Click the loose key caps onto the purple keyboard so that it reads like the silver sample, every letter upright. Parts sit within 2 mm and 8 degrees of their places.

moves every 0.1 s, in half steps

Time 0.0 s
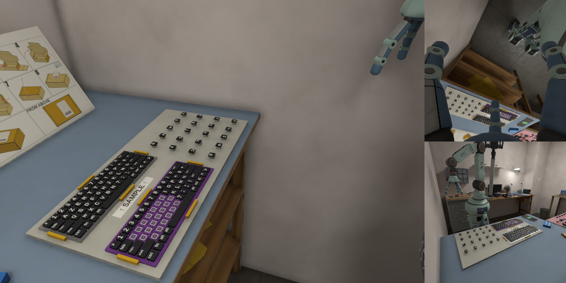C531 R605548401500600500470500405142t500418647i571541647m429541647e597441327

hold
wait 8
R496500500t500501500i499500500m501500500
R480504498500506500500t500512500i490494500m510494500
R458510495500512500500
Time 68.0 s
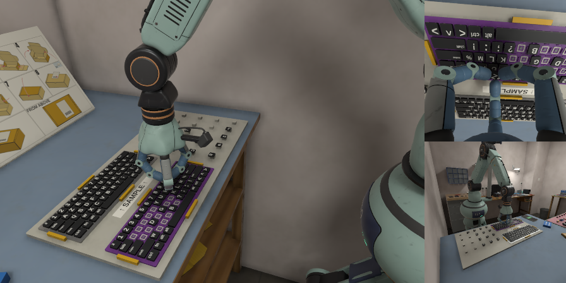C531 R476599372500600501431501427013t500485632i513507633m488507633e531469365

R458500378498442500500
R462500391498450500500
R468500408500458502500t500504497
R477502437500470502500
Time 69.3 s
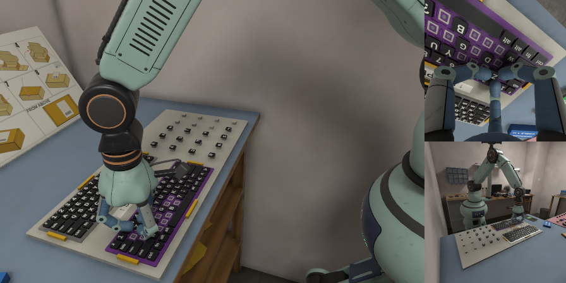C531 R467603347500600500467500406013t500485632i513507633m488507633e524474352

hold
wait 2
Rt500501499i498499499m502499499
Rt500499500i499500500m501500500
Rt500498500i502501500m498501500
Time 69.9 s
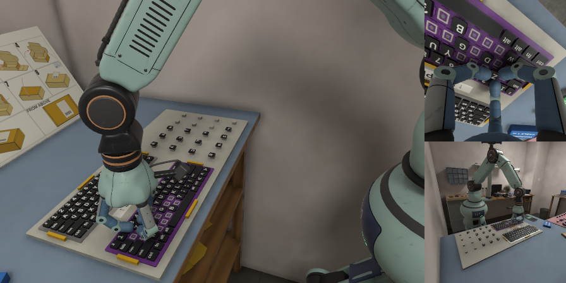C531 R467603347500600500467500406013t500485632i513507633m488507633e524475351

Rt500495500i504502500m496502500
Rt500495500i506503500m494504500
Ri504503500m495503500
hold
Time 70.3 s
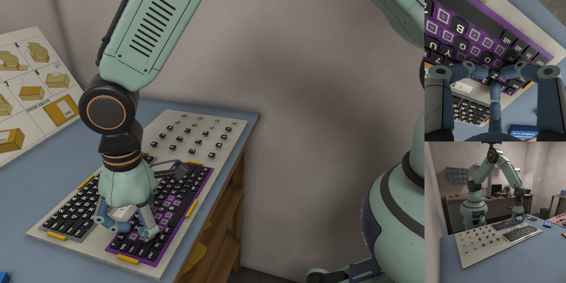C531 R467603347500600500467500406024t500479632i517509633m483510633e524475352

hold
hold
hold
R500496500
R500490500500500498500
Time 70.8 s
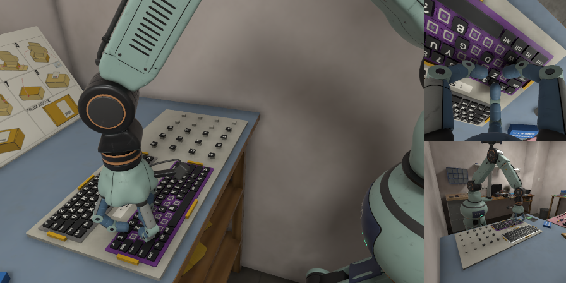C531 R467602347500600500467500406026t500479632i518510633m482511633e524474352

R510490501501500492500
R518492504504500484500
R521494507504500480500
R521500507504500480500
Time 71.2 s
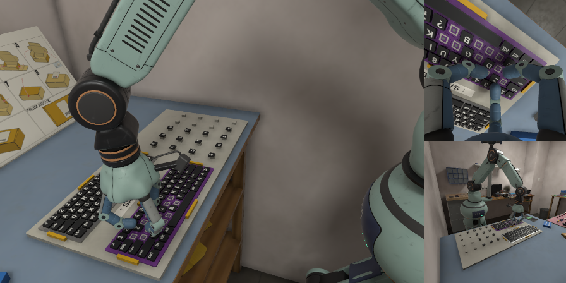C531 R471601348510599502467505406026t500479632i518510633m482511633e524475351

R514516504501500488500
R504528500501500494500
R500522500
hold
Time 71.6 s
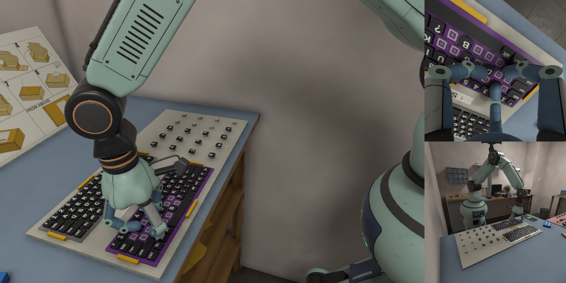C531 R472603348515599503468508406024t500479632i518510632m484510629e521478351

Rm497501504
Rm496501505
R504508500
R504492500m495502506
R505474505500500498500m495502506
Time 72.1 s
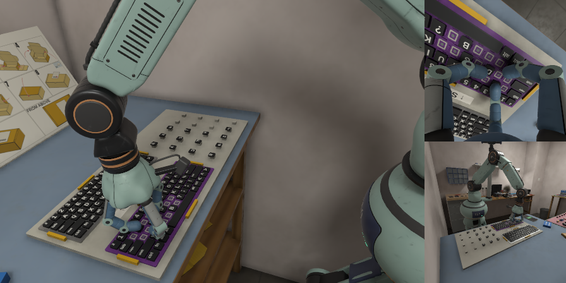C531 R472603348515599503468508406025t500479632i518510632m482510632e522477351

R510470517499500506500m496502504
R518474534499500510500m501500499
R531484566497500512500m502499498
R542494591496502514500
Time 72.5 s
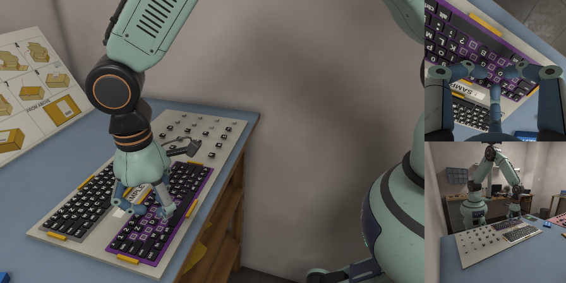C531 R476597356509600502467504406027t500479632i518510633m480511634e528470356

R550500606498502514500
R552500609499500512500
R551500613499500508500
R551498613
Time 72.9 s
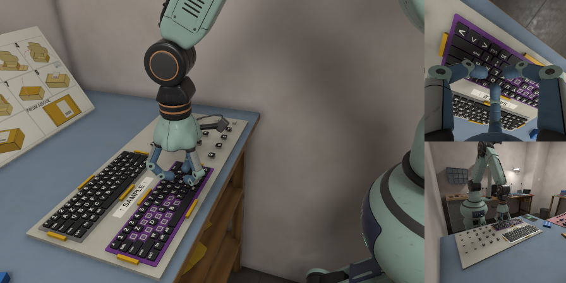C531 R487597379500600499466499406026t500479632i518510633m481511633e536464367

R552500611
R552500611502502498500
R552500611
R552500611
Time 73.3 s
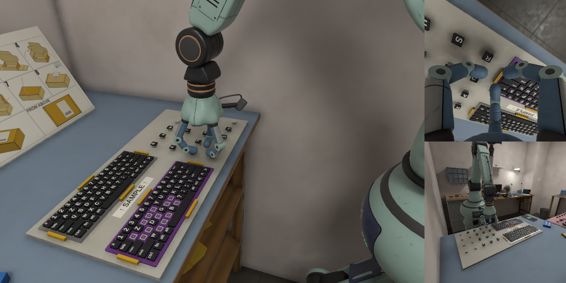C531 R497597400500600499466499406026t500479632i518510633m481511633e541464378

R553500615
R552500611
R547500600
R539502583
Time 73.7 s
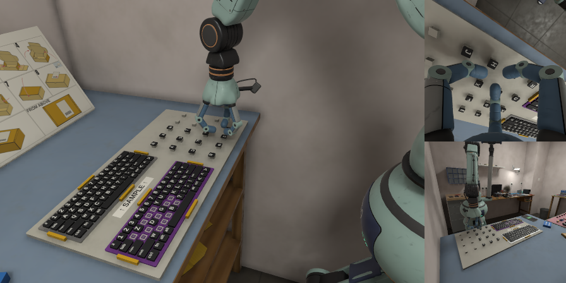C531 R509597427500600499466499406026t500479632i518510633m481511633e546465390

R526510557
R516520536
R508524517502502500500
R504524504
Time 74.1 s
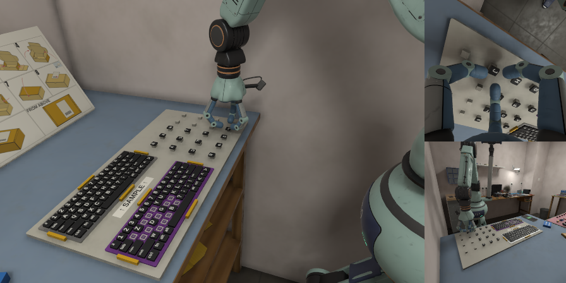C531 R514601436500600500465500406026t500479632i518510633m481511633e546469395

R500514500
hold
hold
R498502498t500504500i496498500m505497499
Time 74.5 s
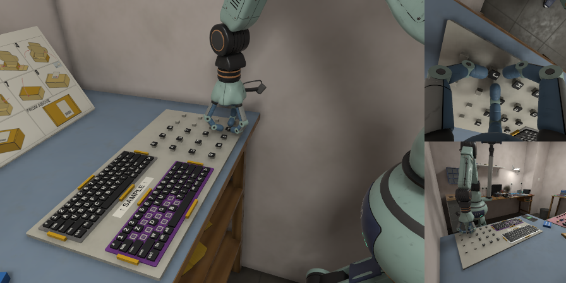C531 R514603436500600500465500406026t500479632i518510633m481511633e546470396

hold
Rt500504500i496497500m505497499
Rt500504500i496497500m504498500
Ri496497500m504498500
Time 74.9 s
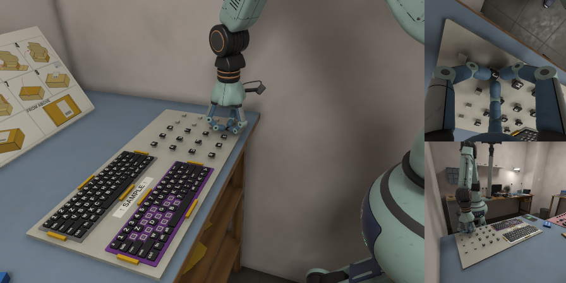C531 R513603436500600500465500406014t500485632i513507633m487507632e546470396

Rt500504500i495498500m504498500
Rt500499500i499500499m501499499
R500500500t500501499i496498497m504498497
R500490500t500503497i493496494m507496494
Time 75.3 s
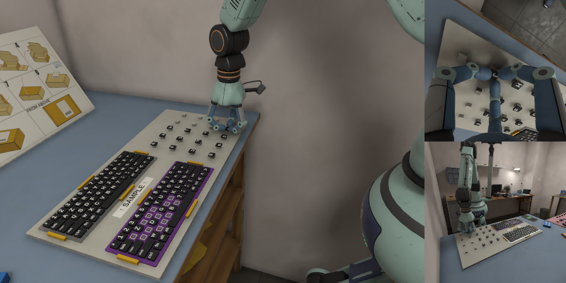C531 R513602436500600500465500406013t500485632i512507633m487507633e546470396

R498480496i494497495m506497495
R492482483500510500500
R482488464500524500500m506497496
R466496432500546500500
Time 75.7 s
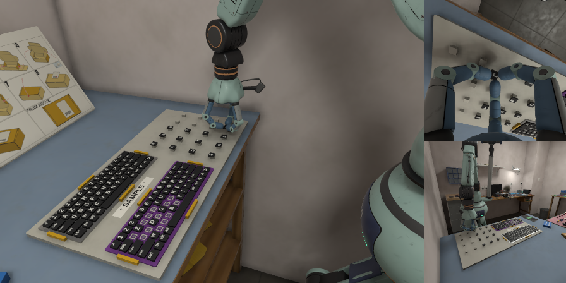C531 R511599430500600500453500412013t500485632i512507633m488507632e546467393

R451498404498562500500
R443500387498572500500
R441500380498578500500
R441500380498580500500
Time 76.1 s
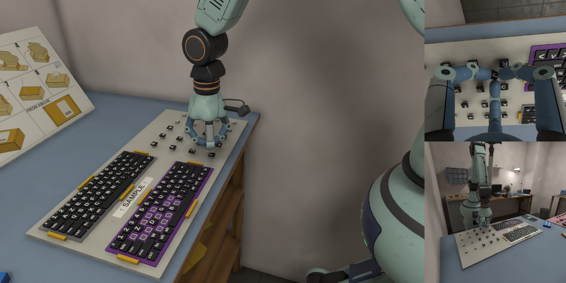C531 R500599409500600500418501443013t500485632i512507633m488507632e541465381

R441500380498578500500
R441500380498578502500
R441500380498578502500
R446500391498572500500
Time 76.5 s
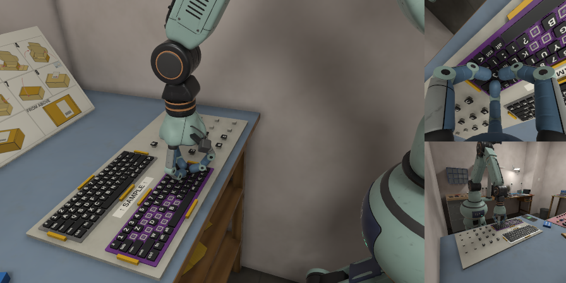C531 R486599380501600501400500504013t500485632i512507633m488507632e535465369

R454500408498560500500
R467504434498544502500
R482510462498526502500
R492516483
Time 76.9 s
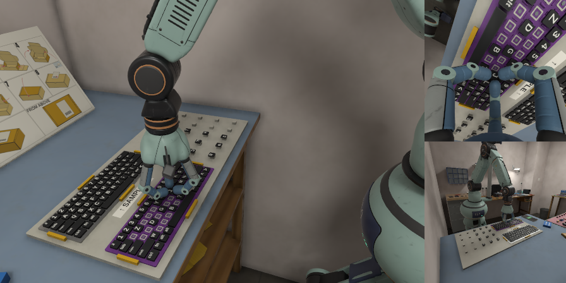C531 R480601368500600500405500532013t500485632i512507633m488507632e531468362

R496520496500504500500
R500514500
R500506500
hold
hold
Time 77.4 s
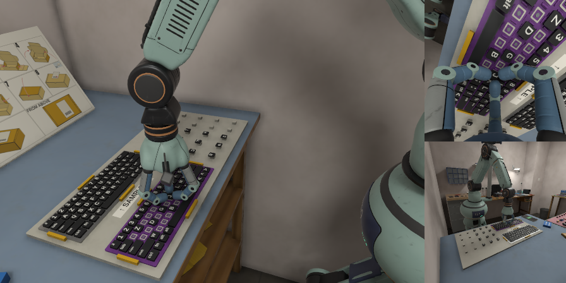C531 R480603368500600500406500533013t500485632i512507633m488507632e529469362

Rt500503499i495498497m505498497
Rt500501500i498499499m502499499
Rt500499500i501501500m499501500
Rt500496500i503502500m497502500
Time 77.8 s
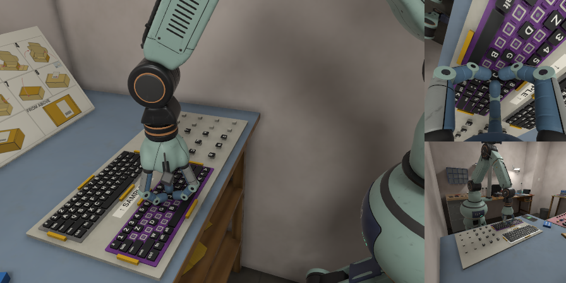C531 R480603368500600500406500533013t500485632i513507633m487507633e529469362

Rt500494500i505503500m495503500
Rt500496500i505503500m495503500
Rt500498500
hold
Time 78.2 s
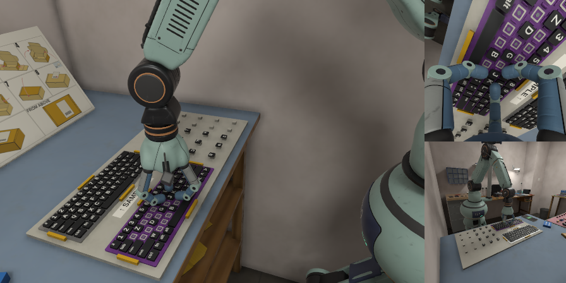C531 R480603368500600500406500533024t500480632i517509633m483510632e530469362

hold
hold
R500496500
R502490502
R507490507505500495500
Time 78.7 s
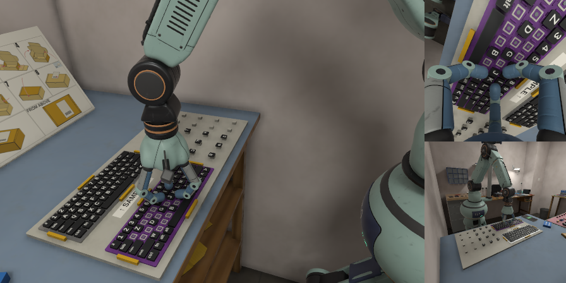C531 R480602368501600501406500533026t500479632i518510633m482510632e530469362

R515492512510500487500
R518496514514500484500
R518500514514500485500
R511514509509500491500
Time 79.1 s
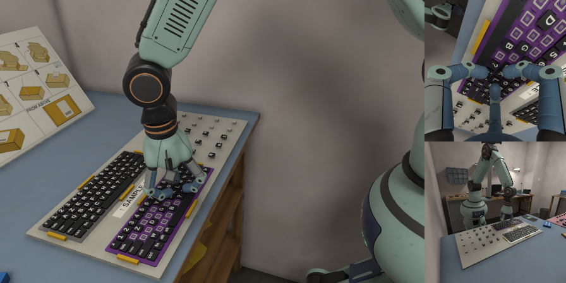C531 R484601371511599510406507533026t500479632i518510633m482510632e529469361

R504528502
R500522500
R502514500500500498500
Ri502502504
Ri503502505
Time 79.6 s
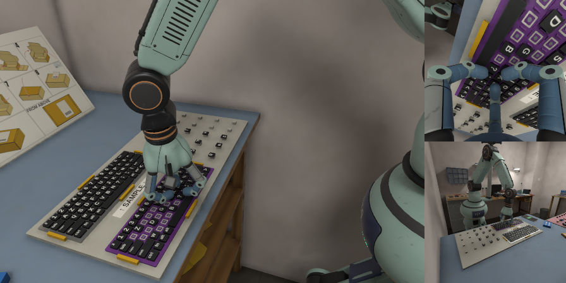C531 R484603371511599510406507533024t500479632i516509629m482510632e528471361

R504508502t500499501i503503506
R504492502i504503507
R504476504500498498500i504504507
R498470518496490504500
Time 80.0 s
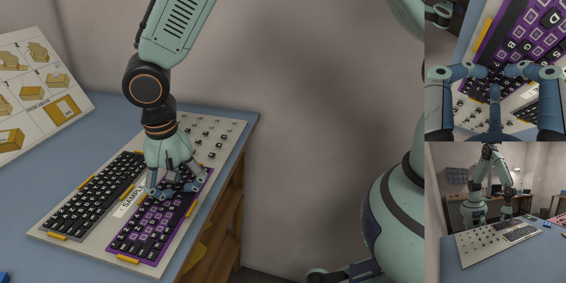C531 R484600372511599510405508532028t500479633i520512636m482510632e529470361

R494474538491476507500i500500499
R490484571489456507500i498498497
R482494601487438507500
R478500618487426507500
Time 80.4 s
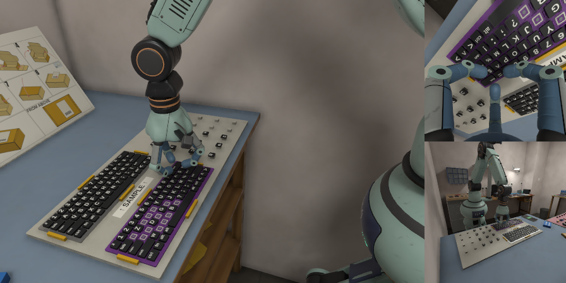C531 R481597389504600503400504495027t500478633i518511633m482510632e532468369

R480500620491422507500
R480500620495422505500
R478500620500422502500
R478500622502420500500
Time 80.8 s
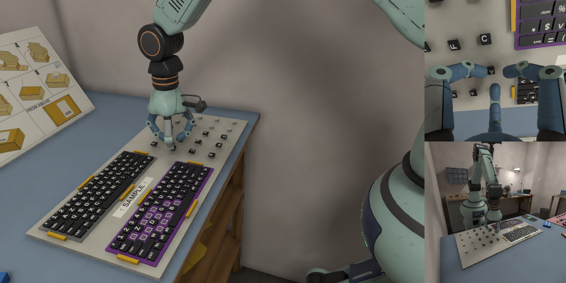C531 R476597415501600499420500440026t500478633i518511633m482510632e531475382

R478500618502422502500
R482500607502430502500
R483502593502440500500
R489512563502458500500
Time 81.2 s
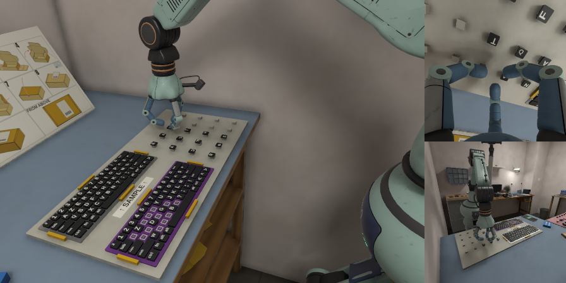C531 R472598437500600499457499410026t500478633i518511633m482510632e530485394

R493520540502472500500
R496524518
R497524506
R500516500
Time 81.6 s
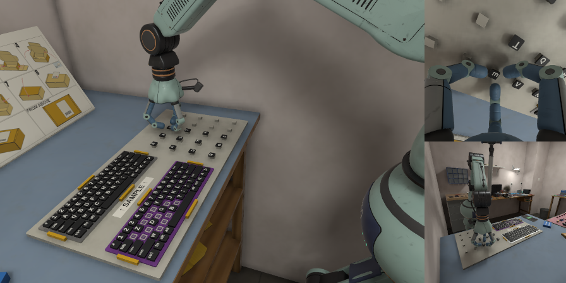C531 R472603441501600500465500406026t500478633i518511633m482510632e528491397

hold
hold
R498498500t500505499i495497499m504498500
hold
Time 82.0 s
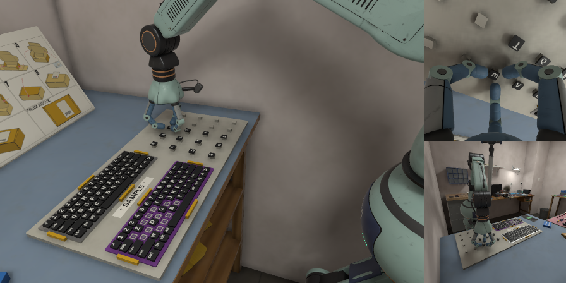C531 R471603441500600500465500406022t500481633i516509633m483509632e528491397

R498500500t500505500i495497500
Rt500504500i496498500m504498500
Rt500503500i496498500m504498500
Rt500504500i496497500m504498500
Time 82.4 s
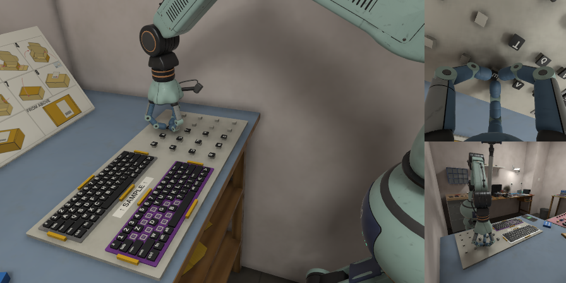C531 R471603441500600500465500406013t500485633i512507633m487507633e528491397

Rt500500499i499499500m501500500
R500500500t500502498i497498497m503498497
R500490500t500504497i494496495m506496495
R500480498t500503498i495497496m505497496
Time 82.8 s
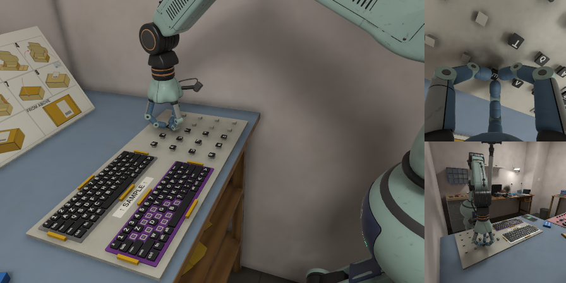C531 R471601441500600500465500406013t500485633i512507633m487507632e528490397

R500482482500508500500
R499490460500520500500t500504498i494497496
R497494423500538500500
R498498393500552500500
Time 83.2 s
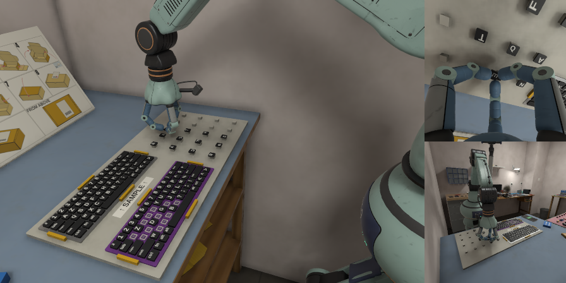C531 R471599429500600500446500416013t500485633i512507633m487507633e529485392

R496500377500560500500t500504497i494497495m506497496
R495500371498566500500
R497500371498566500500
R497500371498566500500
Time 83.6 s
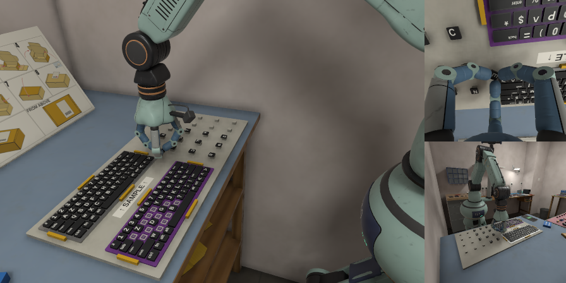C531 R470599400500600501413500451013t500485633i512507633m487507633e528477378

R497500371498566500500
R497500371498564500500
R495498371498564500500
R497500373498564500500
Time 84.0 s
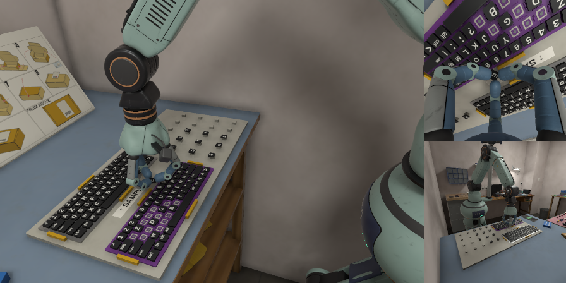C531 R469599372500600501400500498013t500485633i512507633m487507633e527472365

R498500383498560500500
R497500403498550500500
R498504429498536500500
R499510458498522500500
